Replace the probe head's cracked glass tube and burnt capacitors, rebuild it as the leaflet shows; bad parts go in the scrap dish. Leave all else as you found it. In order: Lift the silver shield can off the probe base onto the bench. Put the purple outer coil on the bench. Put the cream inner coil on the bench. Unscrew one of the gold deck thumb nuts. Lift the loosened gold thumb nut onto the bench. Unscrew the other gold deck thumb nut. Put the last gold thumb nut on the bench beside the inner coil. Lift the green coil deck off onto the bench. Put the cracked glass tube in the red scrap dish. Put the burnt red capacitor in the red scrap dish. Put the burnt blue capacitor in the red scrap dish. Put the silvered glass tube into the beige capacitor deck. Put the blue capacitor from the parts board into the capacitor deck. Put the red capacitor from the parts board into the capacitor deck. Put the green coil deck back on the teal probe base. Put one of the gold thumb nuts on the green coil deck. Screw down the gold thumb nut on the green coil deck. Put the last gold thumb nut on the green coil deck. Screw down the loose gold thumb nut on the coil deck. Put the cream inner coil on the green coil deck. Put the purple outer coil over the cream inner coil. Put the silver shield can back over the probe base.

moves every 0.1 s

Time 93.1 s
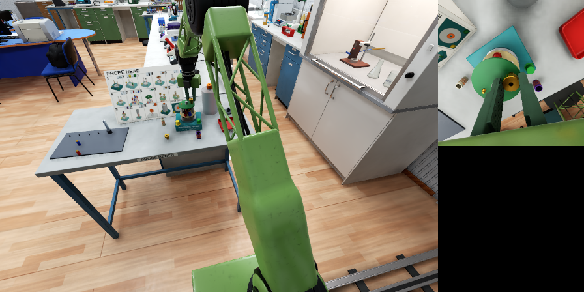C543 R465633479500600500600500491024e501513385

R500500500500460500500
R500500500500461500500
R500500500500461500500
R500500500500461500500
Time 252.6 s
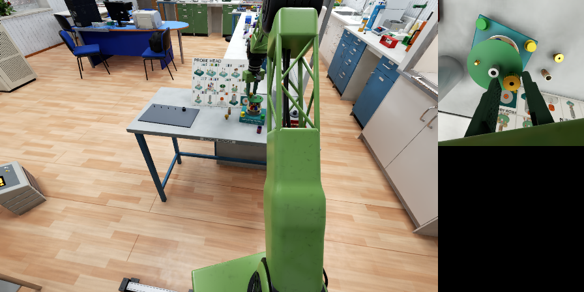C543 R549633496500600500408500460033e546515395

hold
R500500500500497500500
R500500500500483500500
R500500500500468500500
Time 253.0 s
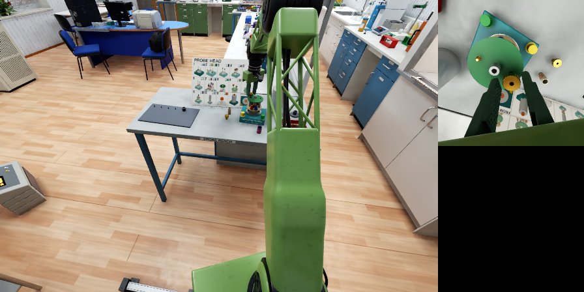C543 R549633496500600500414500450033e547515395

R500500500500462500500
R500500500500461500500
R500500500500461500500
R500500500500461500500
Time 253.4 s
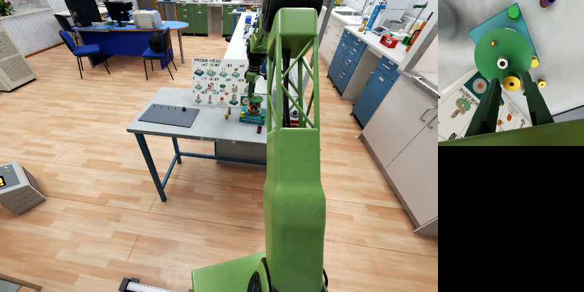C543 R549633496500600500463500407033e546515395

R500500500500461500500
R500500500500461500500
R500500500500461500500
R500500500500461500500
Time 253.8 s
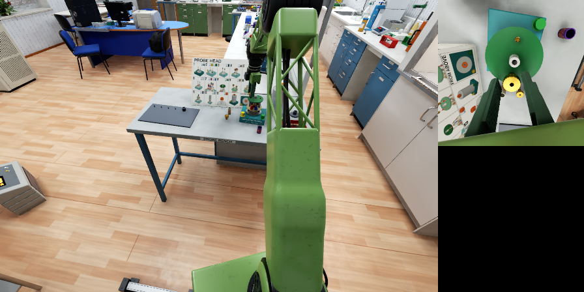C543 R549633496500600500523500403033e546515395

R500500500500461500500
R500500500500461500500
R500500500500461500500
R500500500500461500500
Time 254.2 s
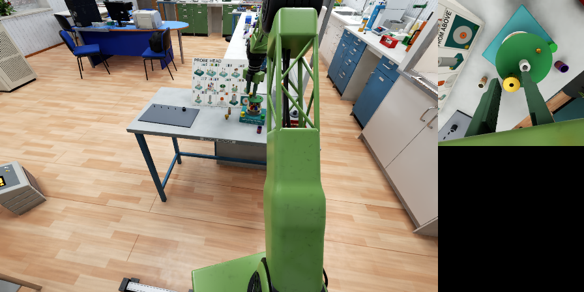C543 R549633496500600500574500433033e546515395

R500500500500461500500
R500500500500460500500
R500500500500460500500
R500500500500461500500
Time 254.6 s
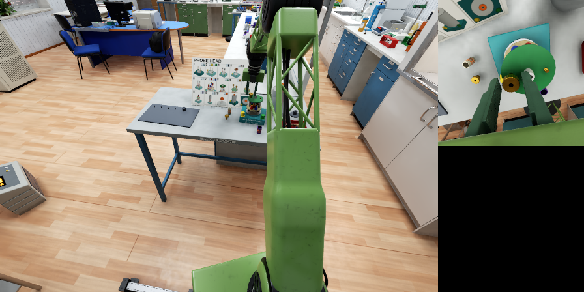C543 R549633496500600500599500487033e546515395

R500500500500461500500
R500500500500461500500
R500500500500461500500
R500500500500461500500
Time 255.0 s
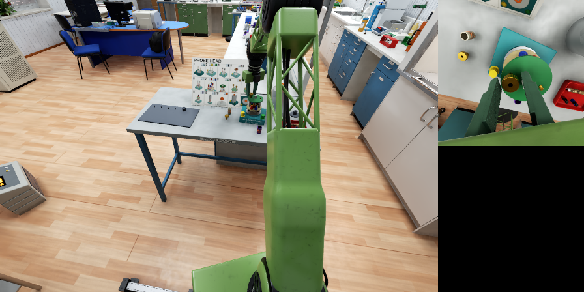C543 R549633496500600500589500546033e546515395

R500500500500461500500
R500500500500461500500
R500500500500461500500
R500500500500461500500
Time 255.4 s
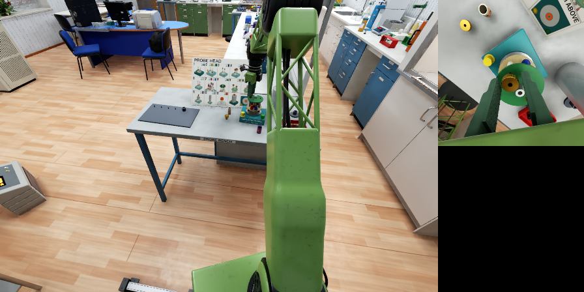C543 R549633496500600500547500588033e546515395

R500500500500461500500
R500500500500461500500
R500500500500461500500
R500500500500461500500
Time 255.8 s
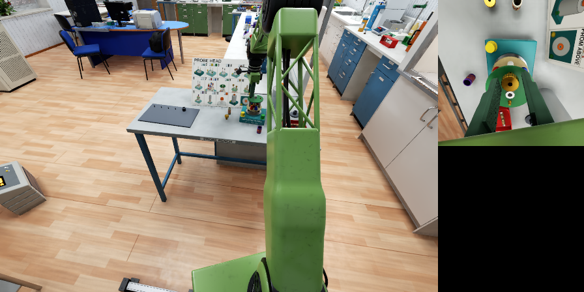C543 R549633496500600500489500599033e547515395

R500500500500462500500
R500500500500474500500
hold
hold
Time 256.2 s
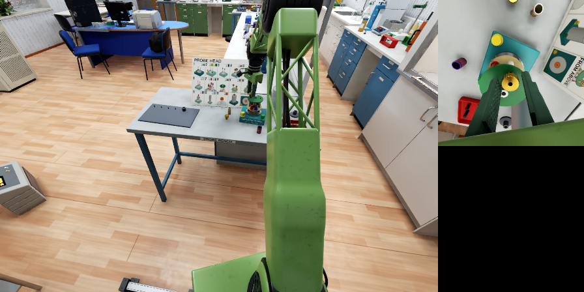C543 R549633496500600500460500591033e546515395

R500500500500500500484
hold
hold
hold
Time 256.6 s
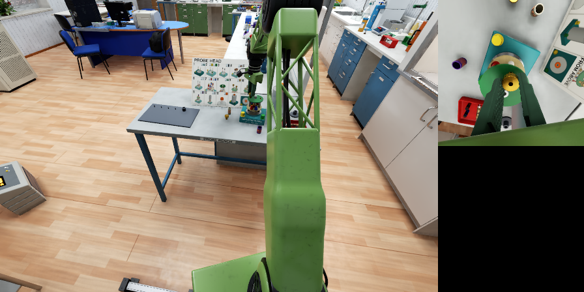C543 R549633496500600500459500591023e546515395

R500500500500501500500
R500500500500514500500
R500500500500530500500
R500500500500538500500
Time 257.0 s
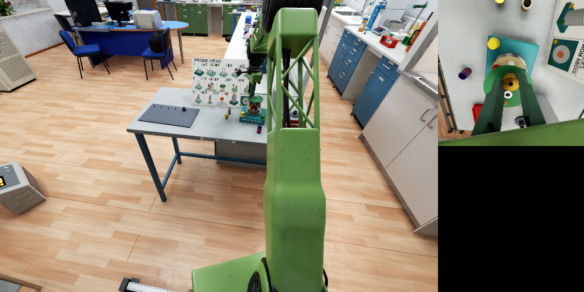C543 R549633496500600500488500599023e547515395

R500500501500539500500
R500500501500539500500
R500500501500540500500
R500500501500540500500
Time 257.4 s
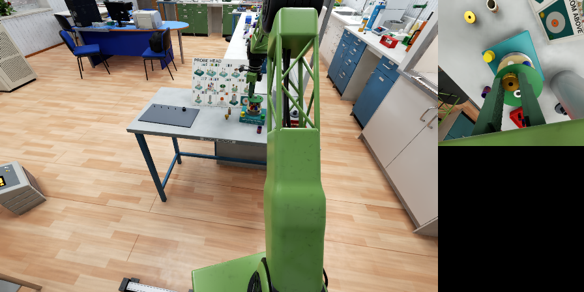C543 R549634496500600500540500591023e547515395

R500500501500540500500
R500500501500539500500
R500500501500539500500
R500500501500540500500
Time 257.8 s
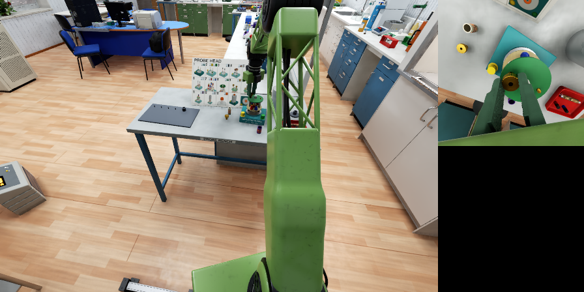C543 R549634496500600500585500552023e547515394

R500500501500540500500
R500500502500539500500
R500500502500539500500
R501500502500540500500
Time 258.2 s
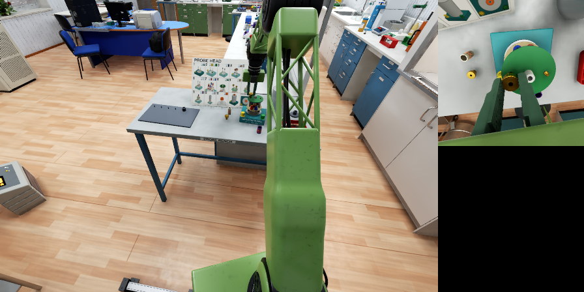C543 R548634496500600500599500486023e546515395

R501500502500540500500
R501499502500539500500
R501499502500539500500
R501499501500540500500
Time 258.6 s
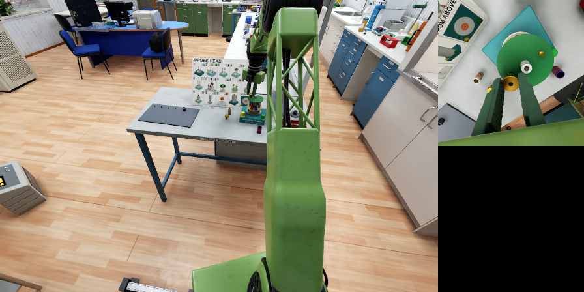C543 R548634496500600500573500432023e547515395

R501499501501540499500
R501499501500539499500
R501499501500539500500
R501499501500540500500
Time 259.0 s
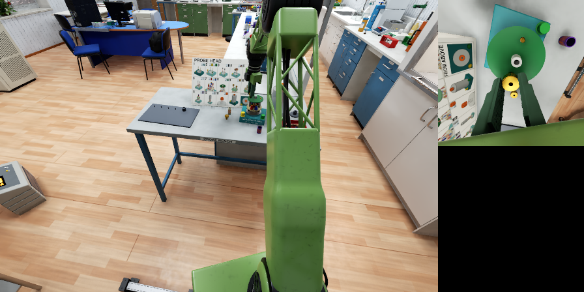C543 R548634496500600500522500402023e546515394

R502499501500540500500
R502499501500540500500
R501499501500541499500
R500500501500541499500
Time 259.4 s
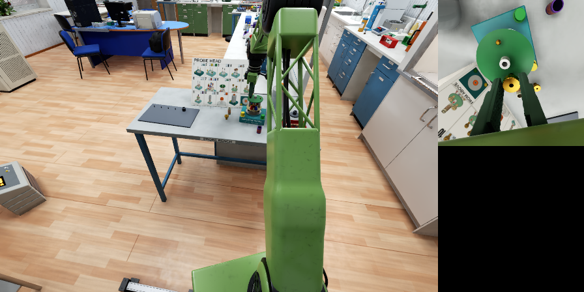C543 R549634496500600500470500405025e546515395

R500500501500535500500
R501500501501519500500
hold
R500500501500500500504
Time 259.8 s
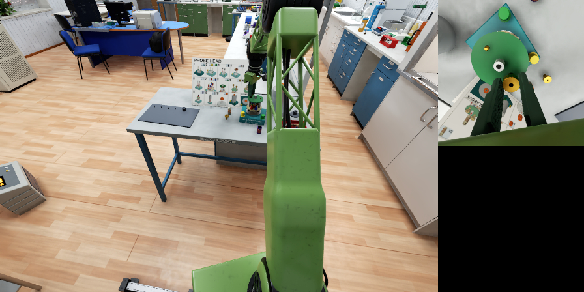C543 R549634496500600500441500419024e546515395

R500500501500500500500
hold
hold
R500500500500500500500
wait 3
R500500500500500500510
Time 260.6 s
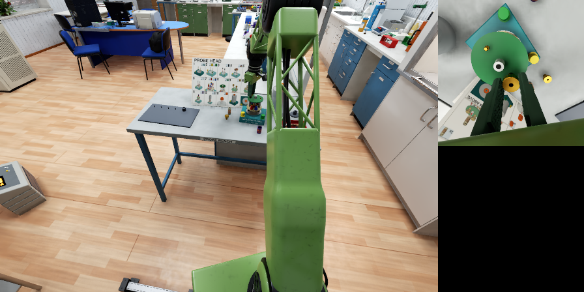C543 R549634496500600500440500420024e546515394

R500500500500500500509
hold
hold
hold
hold
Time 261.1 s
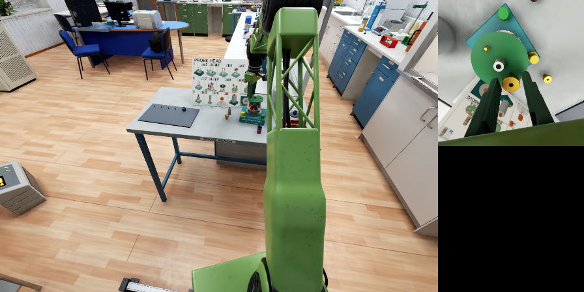C543 R549634496500600500440500420033e546515394

R500490501500499500500
R500480501500498500500
R497476500500494500500
R494480499500490500500
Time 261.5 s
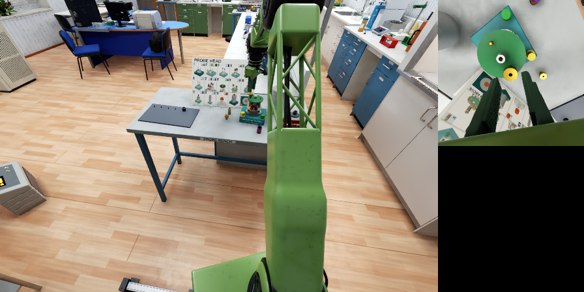C543 R548625496500600500446500416033e546513392

R491490499500486500500
R489500499500482500500
R489506499500482500500
R489509498500481500500
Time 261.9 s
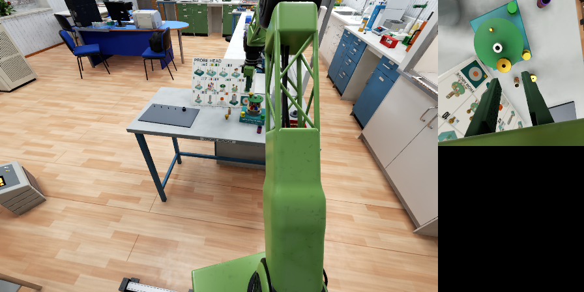C543 R543625496500600500469500405033e544512391

R486513498500475500500
R483518499500468500500
R482520498500465500500
R484521498500464500500
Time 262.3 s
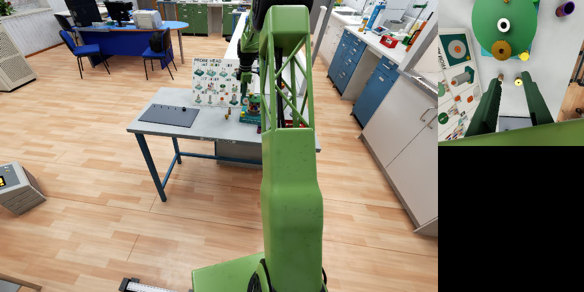C543 R536633495500600500518500402033e540514393

R484522498500464500500
R483522498500464500500
R484522497500464500500
R484523498500463500500
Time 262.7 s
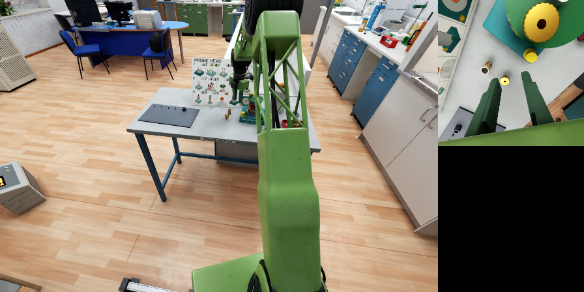C543 R529643494500600500568500426033e536517396

R484523498500463500500
R483522498500464500500
R484521498500464500500
R484522498500464500500
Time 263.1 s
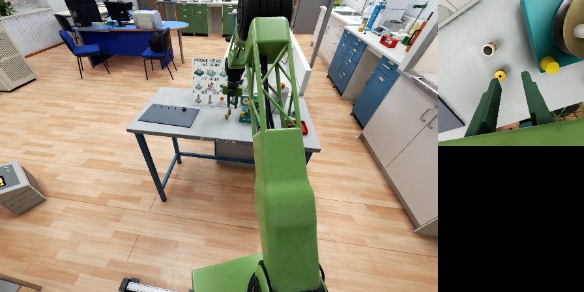C543 R521653493500600500597500474033e531521399

R485521498500466500500
R486519499500468500500
R489515498500475500500
R492511498500483500500
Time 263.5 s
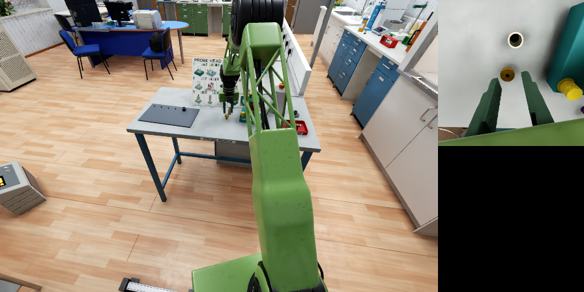C543 R516661492500600500599500517033e527525402

R495507499500489500500
R497504500500494500500
R499501500500497501500
hold
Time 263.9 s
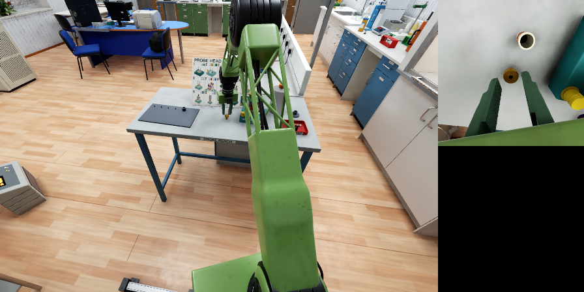C543 R515662492500600500597500525033e527526403

hold
hold
hold
R500505500
R499510500
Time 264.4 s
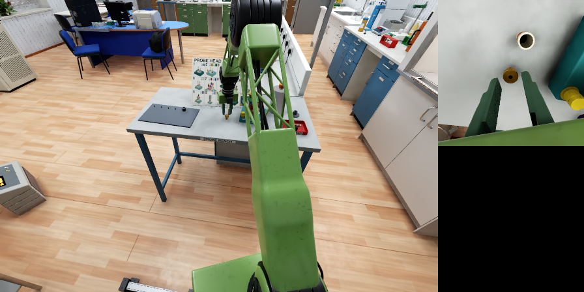C543 R515663492499600500597500525033e527526403

R499512500
R500510500
R500507500
R500505500
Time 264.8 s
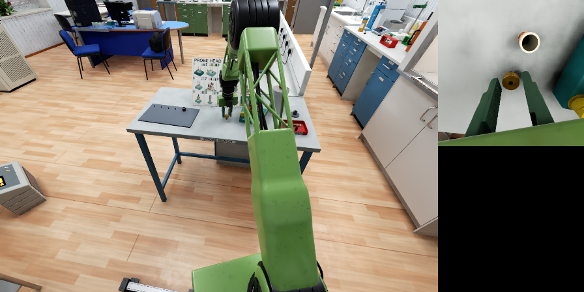C543 R515667492499600500597500525033e526528405

R500502500
hold
R500500500500500500484
hold
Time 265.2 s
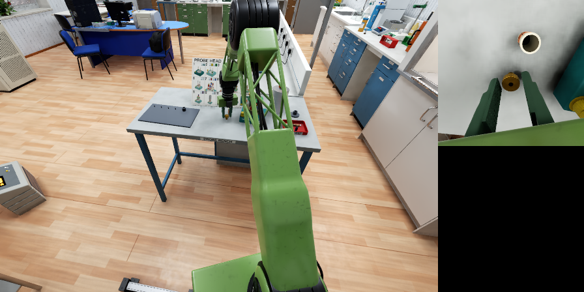C543 R515668492499600500597500525033e526529405

hold
hold
hold
hold
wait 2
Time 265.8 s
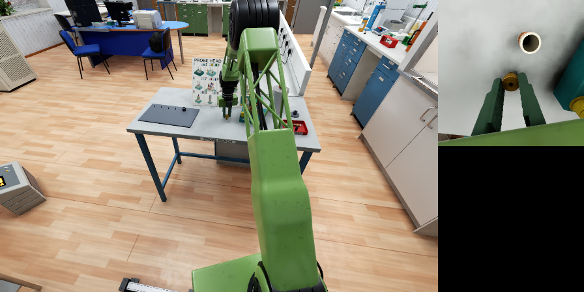C543 R515668492499600500597500525023e526529405

R500490500
R500478500
R500462500
R501452500500499500500
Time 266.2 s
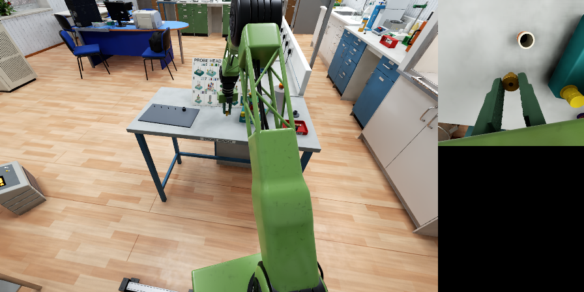C543 R515659492499600501597500525023e527524401

R504448499499491499500
R508450500499482499500
R513459501500473500500
R516467500500466501500
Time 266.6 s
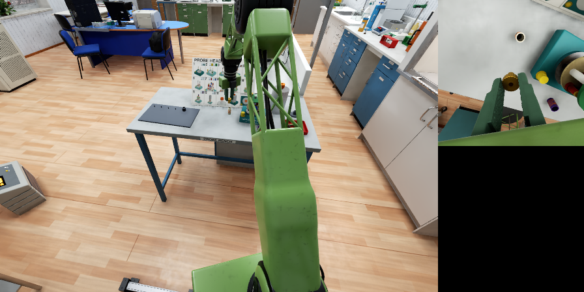C543 R518638492500600500587500549023e530515393

R517474501500464500500
R517477501500466500500
R513482500500473500500
R511487500500479500500
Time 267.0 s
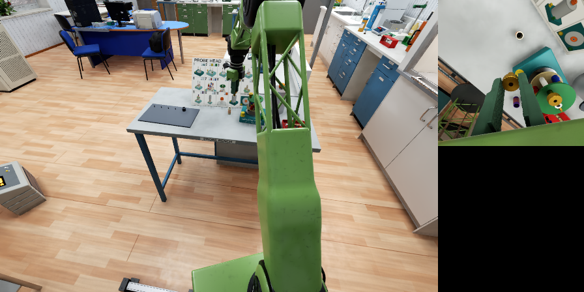C543 R525627492499600500553500585023e534511390

R511489500500480499500
R515489500500478500500
R520491500500472500500
R525493501500467500500
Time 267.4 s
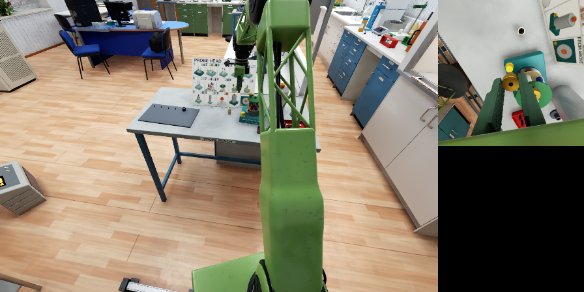C543 R532623492500600500519500598023e537509388

R528493501500465500500
R529493500500465500500
R529494500500465499500
R529494501500464499500
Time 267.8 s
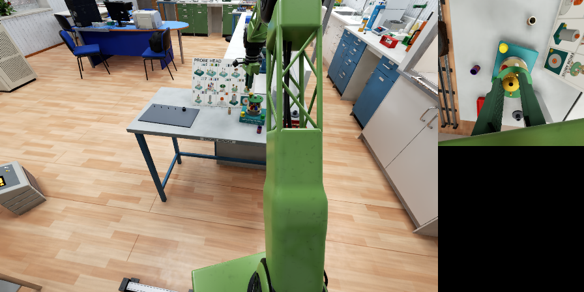C543 R544620492500600500466500594023e544508387

R528494501500464500500
R529493500500465500500
R527496500500467500500
R523501500500470500500
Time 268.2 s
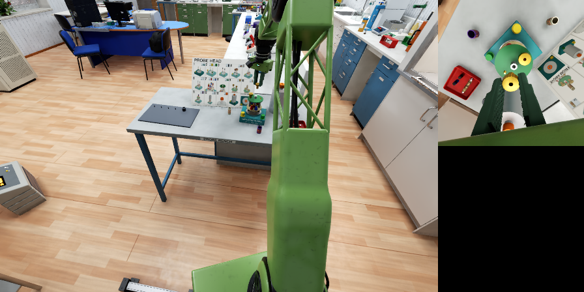C543 R556617493500600500427500568023e551508387

R517509500500477500500
R511515500500486500500
R506515500500493500500
R503511500
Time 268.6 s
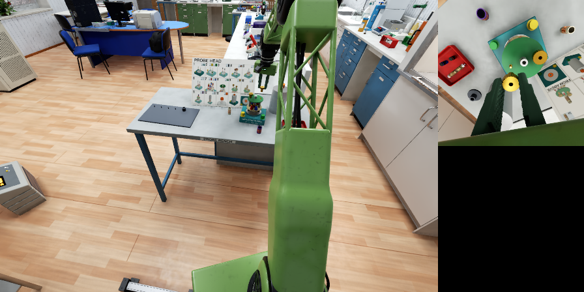C543 R562623493500600500409500543023e554510388

R500505500
hold
hold
hold
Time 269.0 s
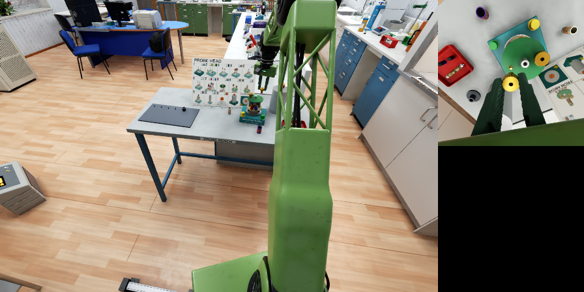C543 R563624493500600500409500542023e554510389

hold
R500500500
R500502500
R500504500
R500505500
R500505500
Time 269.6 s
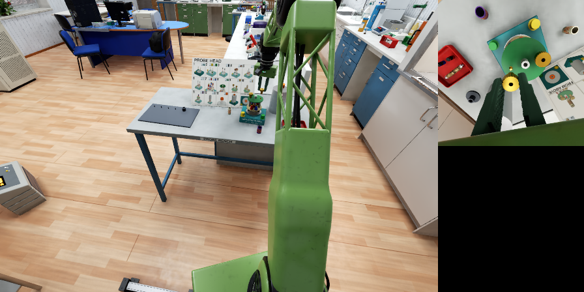C543 R563625493500600500409500542023e554511389

R500505500
R500505500
R500505500
R500505500
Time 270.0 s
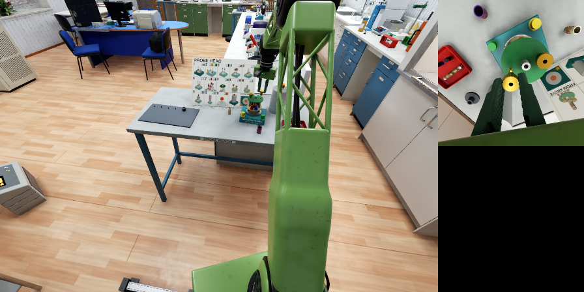C543 R563628493500600500409500542023e554511390

R500505500
R500505500
R500505500
R500505500
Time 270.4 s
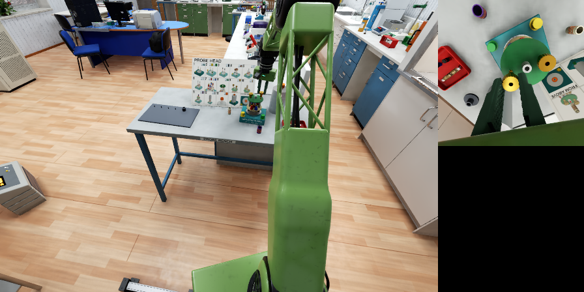C543 R563630493500600500409500542023e554512391

R500505500
R500505500
R500504500
R500503500
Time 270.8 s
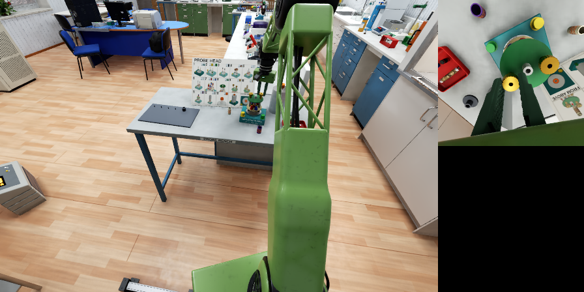C543 R563632493500600500409500542023e554513392

R500502500
hold
hold
R500501500500516500500
R500501500500533500500
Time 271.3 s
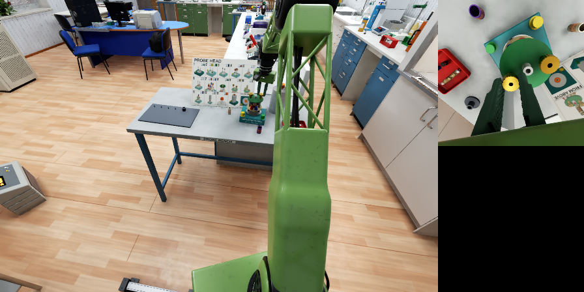C543 R563632493500600500411500545023e554513392

R500501500500539500500
R500501500500540500500
R500501500500540500500
R500501500500539500500
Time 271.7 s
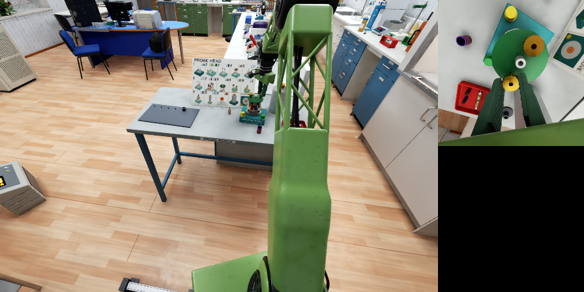C543 R563632493500600500458500591023e554513392

R500501500500539500500
R500501500500539500500
R500501500500539500500
R500501500500540500500
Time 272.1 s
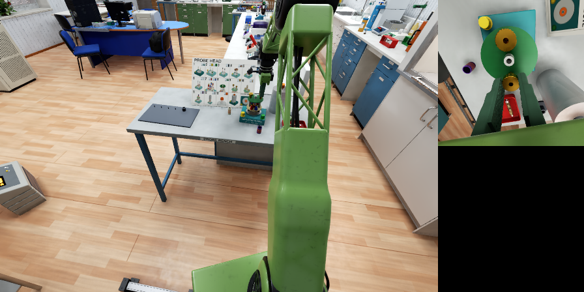C543 R563632493500600500517500599023e554513392

R500501500500540500500
R500501500500539500500
R500501500500539500500
R500501500500539500500
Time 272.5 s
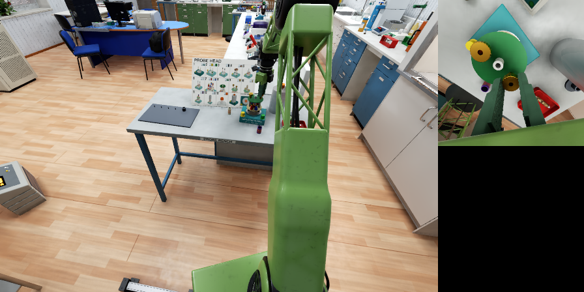C543 R563632493500600500565500576023e554513392

R500501500500539500500
R500501500500539500500
R500501500500539500500
R500501500500539500500
